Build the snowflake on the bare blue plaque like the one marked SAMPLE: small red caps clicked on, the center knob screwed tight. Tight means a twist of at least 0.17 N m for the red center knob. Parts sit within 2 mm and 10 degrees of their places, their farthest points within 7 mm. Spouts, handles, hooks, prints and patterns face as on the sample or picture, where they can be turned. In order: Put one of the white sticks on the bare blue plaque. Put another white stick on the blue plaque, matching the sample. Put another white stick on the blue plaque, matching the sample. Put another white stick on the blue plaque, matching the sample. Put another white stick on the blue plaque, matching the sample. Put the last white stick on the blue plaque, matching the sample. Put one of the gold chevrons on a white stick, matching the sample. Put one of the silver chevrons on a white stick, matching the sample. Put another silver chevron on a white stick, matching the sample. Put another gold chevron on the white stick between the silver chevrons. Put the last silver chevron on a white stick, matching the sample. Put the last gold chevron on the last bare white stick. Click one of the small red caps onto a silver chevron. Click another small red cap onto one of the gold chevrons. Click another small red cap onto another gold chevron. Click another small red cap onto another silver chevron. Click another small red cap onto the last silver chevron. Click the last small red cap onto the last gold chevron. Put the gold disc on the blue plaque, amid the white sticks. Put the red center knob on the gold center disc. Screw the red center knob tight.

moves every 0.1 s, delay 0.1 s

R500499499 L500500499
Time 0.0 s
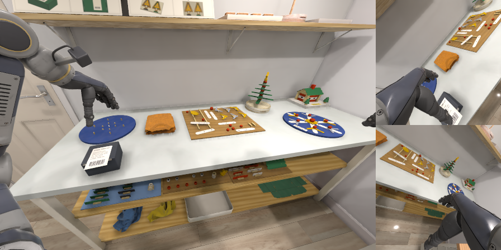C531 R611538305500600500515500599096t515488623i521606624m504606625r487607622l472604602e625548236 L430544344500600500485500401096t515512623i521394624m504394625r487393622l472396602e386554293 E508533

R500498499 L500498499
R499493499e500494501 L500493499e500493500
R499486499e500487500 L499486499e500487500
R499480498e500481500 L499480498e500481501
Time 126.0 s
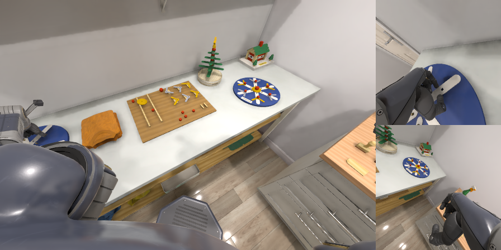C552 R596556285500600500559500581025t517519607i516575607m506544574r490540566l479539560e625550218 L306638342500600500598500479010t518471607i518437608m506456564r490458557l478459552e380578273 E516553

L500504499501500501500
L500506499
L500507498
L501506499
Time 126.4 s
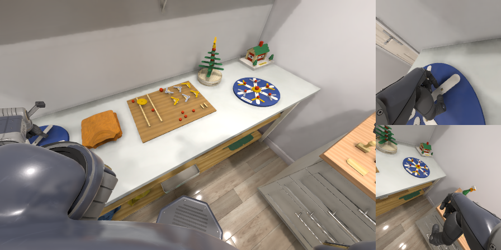C552 R596556285500600500559500581025t517519607i516575607m506544574r490540566l479539560e625550218 L306640342500600500598501479010t518471607i518437608m506456564r490458557l478459552e380580273 E516553

L501505499
L500504499
hold
L501500499
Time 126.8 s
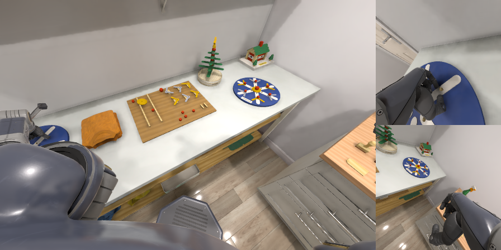C552 R596556285500600500559500581025t517519607i516575607m506544574r490540566l479539560e625550218 L306642342500600500598500479010t518471607i518437608m506456564r490458557l478459552e380581274 E516553

hold
Lt499496498
hold
Lt500498499i501503499
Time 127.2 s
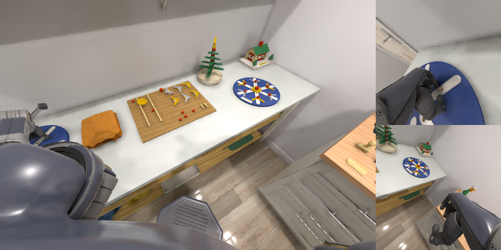C552 R596556285500600500559500581025t517519607i516575607m506544574r490540566l479539560e625550218 L306642342500600500598501479010t518471607i518437608m506456564r490458557l478459552e380581274 E516553

L500499499t501500500i500501500
Lt500502500i500498500
Lt500504501i500497500
Lt499505500i499494500m500500501r500500501l500500501
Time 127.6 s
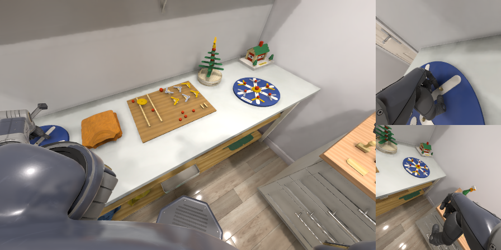C552 R596556285500600500559500581025t517519607i516575607m506544574r490540566l479539560e625550218 L306642342500600500598501479012t518473607i518435608m506456564r490458557l478459552e380581274 E516553

Lt498510501i498490500m500501505r500502503l500501504
Lt497511501m500500506r501503504l500501503
Lt498507500m500500506r501503504l500500503
Lt499503498m500500505r500501503l500500503
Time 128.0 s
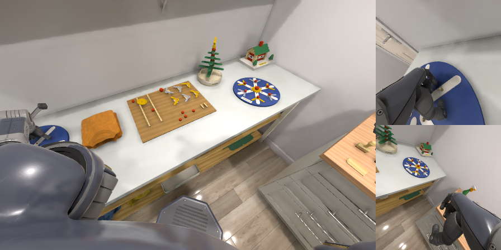C552 R596556285500600500559500581025t517519607i516575607m506544574r490540566l479539560e625550218 L306642342500600500598501479027t515483608i516426608m506456570r490461562l478460556e380581274 E516553

Lt500501498l501500502
Lt501498499m500500502r500500502l501500502
Lr500500502
L501498499t501498500i500499500
L501496499r500499501l500501501
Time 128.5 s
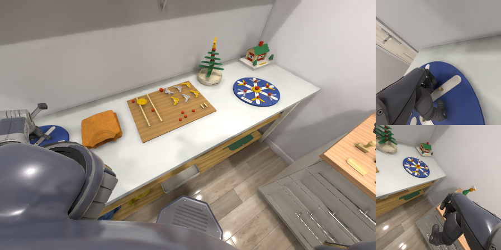C552 R596556285500600500559500581025t517519607i516575607m506544574r490540566l479539560e625550218 L306642342500600500598501479026t516482606i516425608m506456574r490461565l479460559e380581274 E516553

L500492499r500499501
L500488499
L502485500500501500500
L505483502500503500500
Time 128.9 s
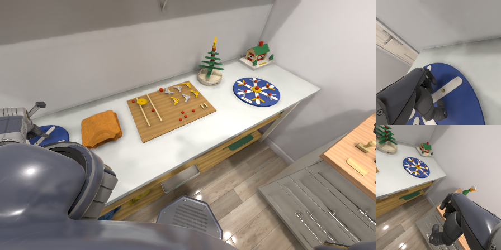C552 R596556285500600500559500581025t517519607i516575607m506544574r490540566l479539560e625550218 L307638342499600500598501478026t517481607i516425608m506456574r490460566l479461559e380579273 E516553

L510481508500506500500
L516480514500511501500
L522481519500515501500e498494493
L526485522500517501500e498495495
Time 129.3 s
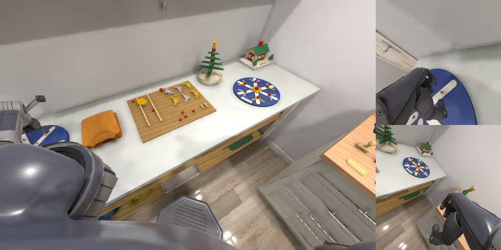C552 R596556285500600500559500581025t517519607i516575607m506544574r490540566l479539560e625550218 L313630348498600500593502464026t517481607i516425608m506456574r490460566l479461560e379577270 E516553

L528489525500519501500e499498499
L528493526500519502500
L528496526501519502500
L529498525501519501500
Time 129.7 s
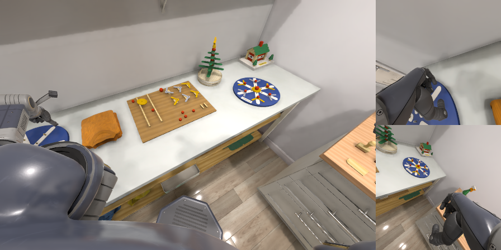C552 R596556285500600500559500581025t517519607i516575607m506544574r490540566l479539560e625550218 L325627360496600501579504439026t517481607i516425608m506456574r490460566l479461560e379578270 E516553

L528498525500519501500
L528499525499519502500e501499510
L528500525499519502500
L529499525500519502500
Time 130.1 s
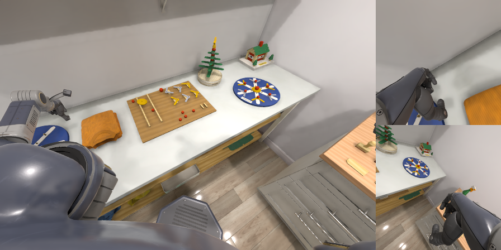C552 R596556285500600500559500581025t517519607i516575607m506544574r490540566l479539560e625550218 L337627371493600501558505419026t517481607i516425608m506456574r490460566l479461560e380578274 E516553

L528499525500519501500
L528498525499519501500
L528498525499519502500
L528498525499519502500e505498519
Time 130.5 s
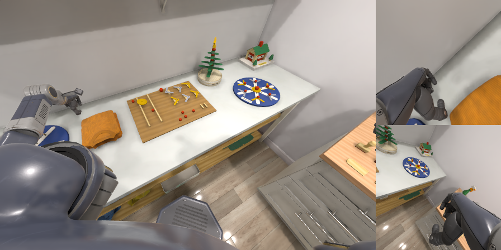C552 R596556285500600500559500581025t517519607i516575607m506544574r490540566l479539560e625550218 L349627382491600502532505405026t517481607i516425608m506456574r490460566l479461560e381579281 E516553

L528499525499519502500e505495521
L528498525499519502500
L528498525499519502500
L528497525499519502500
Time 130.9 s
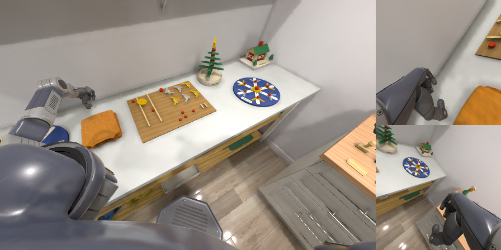C552 R596556285500600500559500581025t517519607i516575607m506544574r490540566l479539560e625550218 L361627394489599503504503400026t517481607i516425608m506456574r490460566l479461560e385577291 E516553

L526496523498518502500
L524496520498516502500
L519497516499512502500
L512497510500508501500
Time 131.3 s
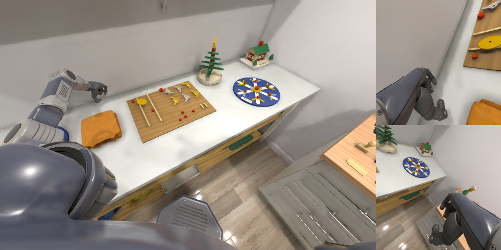C552 R596556285500600500559500581025t517519607i516575607m506544574r490540566l479539560e625550217 L372626403487599503480500402026t517481607i516425608m506456574r490460566l479461560e390576302 E516553

L506498504500504500500
L502498501
hold
L501499499
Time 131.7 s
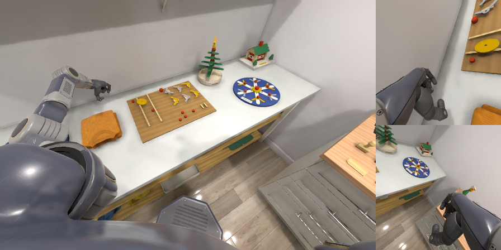C552 R596556285500600500559500581025t517519607i516575607m506544574r490540566l479539560e625550217 L373625405487599503477500403026t517481607i516425608m506456574r490460566l479461560e391575304 E516553

hold
hold
B502496496
B507486483
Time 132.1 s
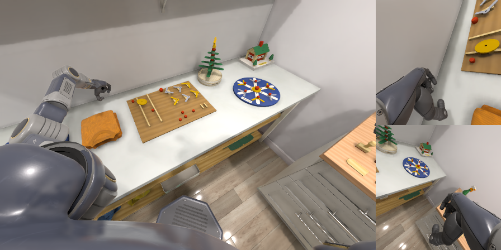C552 R596556285500600500559500581025t517519607i516575607m506544574r490540566l479539560e625550218 L373625405487599503477500403026t517481607i516425608m506456574r490460566l479461560e392575304 E516553

B514472466
L507496500500501501500 B520460454
B522455449
L504497499 B520458453
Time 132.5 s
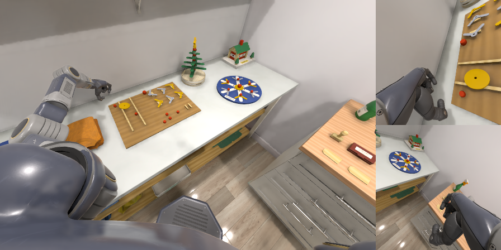C552 R597557285500600500559500580025t517519607i516575607m506544574r490540566l479539560e625551216 L374625405487599503476500403026t517481607i516425608m506456574r490460566l479461559e391575303 E516553

B515468463
B508484480
B506495489
B514497483
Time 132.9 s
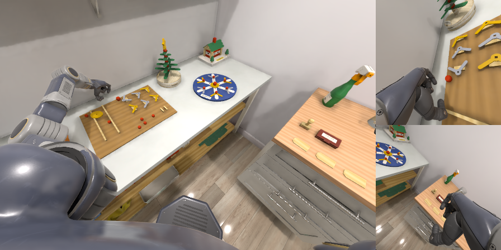C552 R595556285500600500559500581025t517519607i516575607m506544574r490540566l479539560e623550218 L372624404486599504476500403026t517481607i516425608m506456574r490460566l479461559e389575304 E516553

B528491467
B539486454
B544483450
B540484454
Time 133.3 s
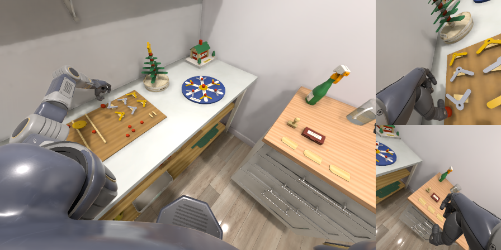C552 R596557285500600500559500581025t517519607i516575607m506544574r490540566l479539560e625550217 L374625405487599503476500403026t517481607i516425608m506456574r490460566l479461559e392575303 E516553

B530488465
B516494481
hold
hold
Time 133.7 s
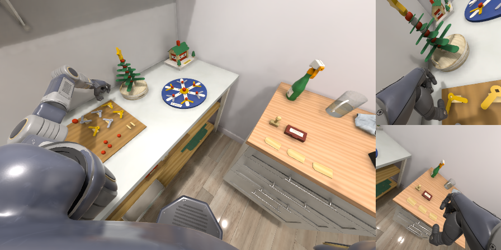C552 R595556284500600500559500581025t517519607i516575607m506544574r490540566l479539560e623550216 L372625403486599503476500403026t517481607i516425608m506456574r490460566l479461559e389575302 E516553

hold
hold
hold
hold
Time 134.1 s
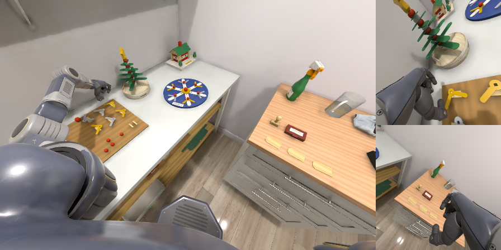C552 R596556285500600500559500581025t517519607i516575607m506544574r490540566l479539560e625550218 L373625405487599503476500403026t517481607i516425608m506456574r490460566l479461559e391575304 E516553

hold
hold
hold
Li500501500
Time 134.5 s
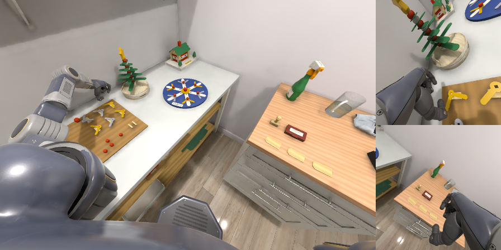C552 R596556285500600500559500581025t517519607i516575607m506544574r490540566l479539560e625550218 L373625405487599504476500403026t517481607i516425608m506456574r490460566l479461559e391575304 E516553

L501503500t500495500i500505500
L501507500
L501514500
L501519499i500502500
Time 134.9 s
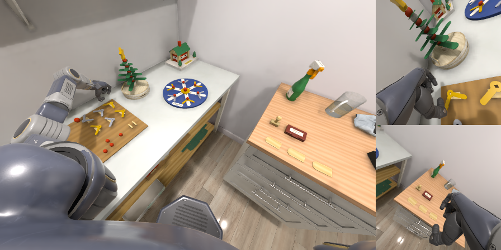C552 R596556285500600500559500581025t517519607i516575607m506544574r490540566l479539560e625550217 L373629405487599504476500403019t517477607i517429608m506456574r490460566l479461559e392577304 E516553

L501522499i500501500
L501521500500501501500t500501499i500502499
L501518500t501500500i500500499
L501512500
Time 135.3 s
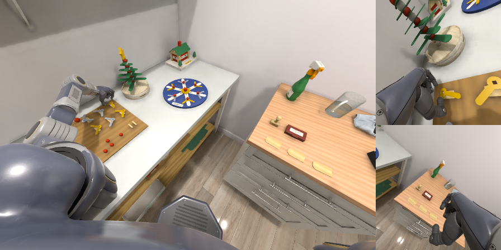C552 R596556285500600500559500581025t517519607i516575607m506544574r490540566l479539560e625550217 L374638405486599503475500403018t517476606i517431607m506456574r490460566l479461559e395581306 E516553

L500507499i500499500
L500504498
hold
Lt499500500
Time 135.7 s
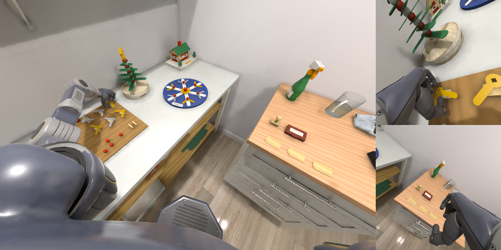C552 R596556285500600500559500581025t517519607i516575607m506544574r490540566l479539560e625550217 L374640405486599503475500403018t517476607i517430607m506456574r490460566l479461559e395582306 E516553

L500499499
hold
Lt500496500i500504501
Lt501495500
Li501505500
Li501505500
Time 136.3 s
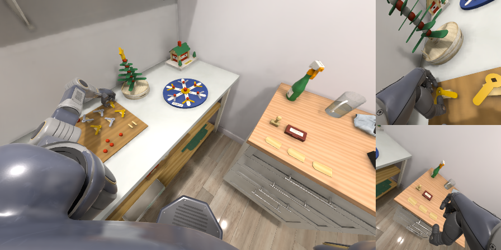C552 R596556285500600500559500581025t517519607i516575607m506544574r490540566l479539560e625550217 L373640405486599503475500403011t517472607i517434608m506456574r490460566l479461559e395582306 E516553

Lt500499500i501505500
Lt500498500i500505500
Lt500501499i500501499
Lt500499498i500502498m500500498r500499498l500500498
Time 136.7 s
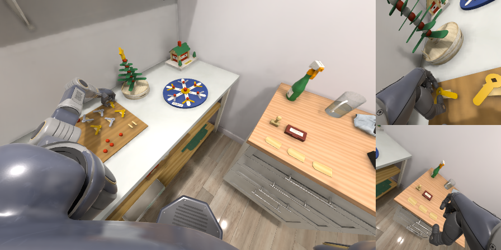C552 R596556285500600500559500581025t517519607i516575607m506544574r490540566l479539560e625550217 L373640405486599503475500403009t517471607i518438608m506456574r490460566l479461559e395582306 E516553

Lm500500497r500500497l501500497
Lt500497499i500503499m500500497r500500497
Lm500500497r500500497l501499497
Lm500500497r500500497
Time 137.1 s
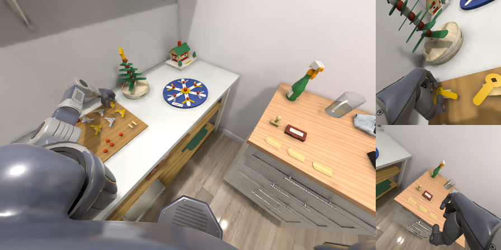C552 R596556285500600500559500581025t517519607i516575607m506544574r490540566l479539560e625550217 L373640405486599503475500403009t518471606i518438608m506456570r490460562l479461556e395582306 E516553

Lm500500497
Lm500500497r500499498l500499498
hold
R499500502500499500500t500505500i500495500 L500499499
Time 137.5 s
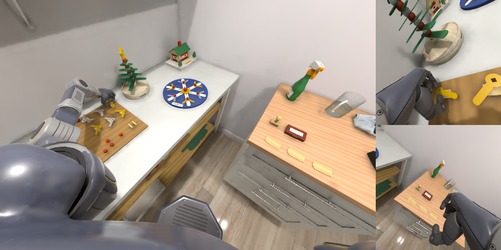C552 R596556285500600500559500581025t517519607i516575607m506544574r490540566l479539560e625550217 L373640405486599503475500403008t518470606i518437608m506456567r490459560l479459554e395582306 E516553

R498500507500498500500e500495503 L500497499
R496501517500495500500e499488502 L500493499
R492502528500491500500i500498500e498480504 L501489499
R490503537500488500500e498477511 L502485497
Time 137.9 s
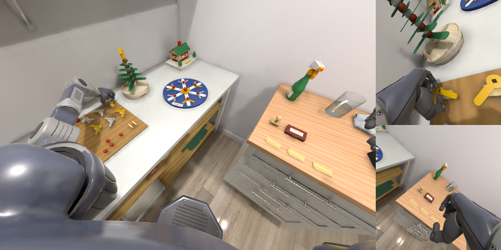C552 R594557293500600499553500585018t517524607i517570607m506544574r490540566l479539560e624545219 L374638405486599503475500403008t518470606i518437608m506456566r490459559l479459553e395581306 E516553

R488503544501486500500t500498500i500499500e502490529 L505481494500502500500
R488503545501486500500t500501499i500496499m500500498r500500498l500500498e504500538 L510476488499505499500
R489503542501487501500t500501500i500501500m500500501r500500499l500501500e502507542 L517472481499508499500
R492502533501490500500i500501500m500500501r500500501l500500501e501508534 L523469474499510499500e483494475
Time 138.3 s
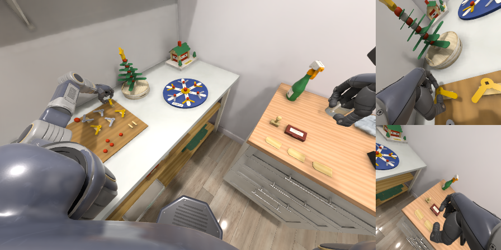C552 R589558312500600499535501594016t516524606i517568607m506544573r490540565l479539558e625542233 L378628400487599504469499405008t518470606i518437608m506456566r490459559l479459553e390579299 E516553

R494502521501493500500r500500501l500500501e500505522 L527468468498512498500e484493475
R497501510501496500500 L529467466498513498500e486492478
L529467467498513498500
L529467468498513498500
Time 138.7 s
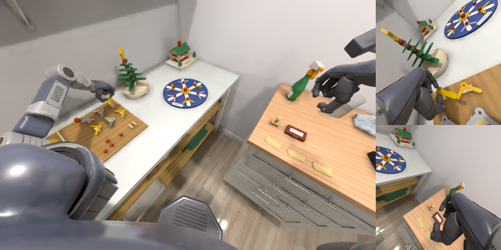C552 R587559318500600500528500596017t516525607i517570607m506544574r490540566l479539560e625544239 L390615387489599504452498412008t518470606i518437608m506456566r490459559l479459553e383577288 E516553

L529468469498513498500
L528468469497513498500
L528467468498513498500e494489490
L529467468498513498500e494487490
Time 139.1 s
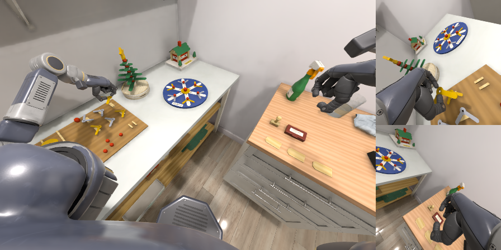C552 R587559318500600500528500596017t516525607i517570607m506544574r490540566l479539560e625544239 L402601374492600503436497423008t518470606i518437608m506456566r490459559l479459553e380573282 E516553

L529467468498513498500
L529468468498513498500
L528467469499513498500
L528467469499513498500e497487497
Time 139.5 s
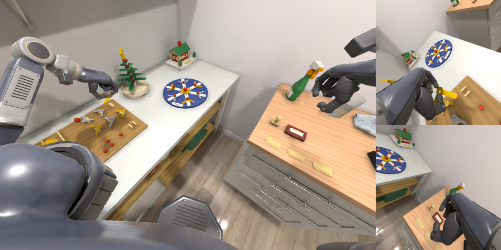C552 R587559318500600500528500596017t516525607i517570607m506544574r490540566l479539560e625544239 L414587360494600502422497437008t518470606i518437608m506456566r490459559l479459553e378569279 E516553

L528467468498513498500e498486500
L529468468498513498500e499488502
L529468469499513497500e499487502
L529468469499513498500e499485503
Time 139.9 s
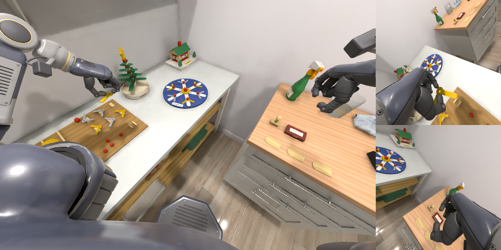C552 R587559318500600500528500596017t516525607i517570607m506544574r490540566l479539560e625544239 L426574347496600501412498453008t518470606i518437608m506456566r490459559l479459553e377564278 E516553

L529467468499513498500e501485508
L528468469499513498500e501486508
L525471472499512498500e501485509
L519477478499509498500e502488507
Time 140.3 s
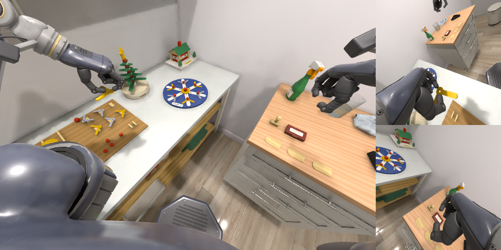C552 R587559318500600500528500596017t516525607i517570607m506544574r490540566l479539560e625544239 L438561334499600501404499471008t518470606i518437608m506456566r490459559l479459553e378557281 E516553

L513485485499506498500e502491506
L507492491499504499500
hold
hold
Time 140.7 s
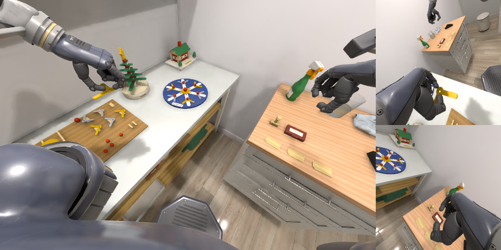C552 R587559318500600500528500596017t516525607i517570607m506544574r490540566l479539560e625544239 L442557330500600500403500477008t518470606i518437608m506456566r490459559l479459553e378555282 E516553

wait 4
Li501505498
hold
hold
R500499498e500506506
Re500518516
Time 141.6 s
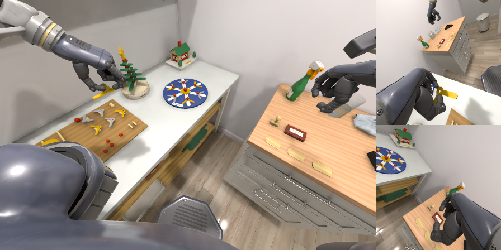C552 R587559318500600500528500596017t516525607i517570607m506544574r490540566l479539560e625545240 L442557330500600500403500477008t518470606i518437608m506456566r490459559l479459553e378555282 E516553

Re500527522
Re497527526
Re497521520
R500500499
